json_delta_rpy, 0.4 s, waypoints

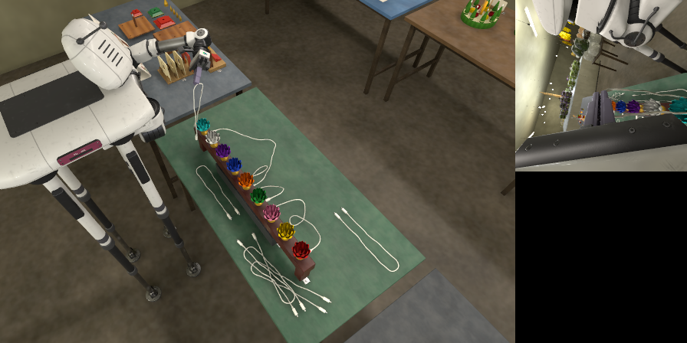R 492 24 1261, -62 -74 -26, -30 53 -80, 2. Base. Camera 53 -1069 2248, 32 47 -82, 81 -58 -2

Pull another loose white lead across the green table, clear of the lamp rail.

{"arm": {"position": {"x": 5.8, "y": -34.9, "z": 94.5}, "rotation": {"roll": -15.1, "pitch": -1.1, "yaw": -5.0}, "grip": 0.00}, "base": {"forward": 0.1, "left": -0.4, "turn_left": 0.0}}
